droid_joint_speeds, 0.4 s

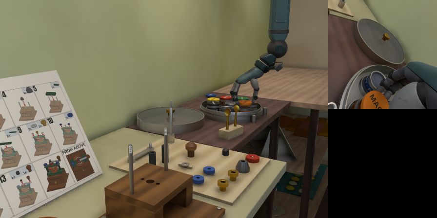R joints -22 57 123 -38 0, 473 186 936, 0 0 -100, 93 38 0, 46, tips 16 16 125, 24 77 125, 6 76 126. Torso joints 864. Base. Camera 160 1484 1250, 45 -86 -26, -89 -46 -1

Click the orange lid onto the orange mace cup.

[0.00, 0.05, -0.04, -0.01, 0.00, 0.68, 0.002, 0.027, -0.014, -0.003, -0.014, -0.005, 0.000, -0.013, -0.007, 0.000, 0.000, 0.000, 0.000]
